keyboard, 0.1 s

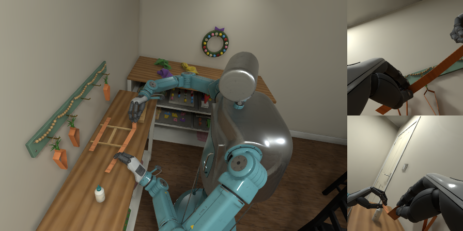R -100 610 704, -6 69 -72, -48 -65 -59, 0, tips 15 40 124, 21 52 125, 5 52 125. L -146 683 534, -88 13 46, 22 96 15, 0, tips 16 -43 122, 20 -52 124, 5 -54 123. Base. Camera 825, 9 62 78, 99 -14 0

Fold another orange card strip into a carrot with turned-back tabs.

R> f1 s5 i1 q1 L> d4 f1 k4 e1 j2
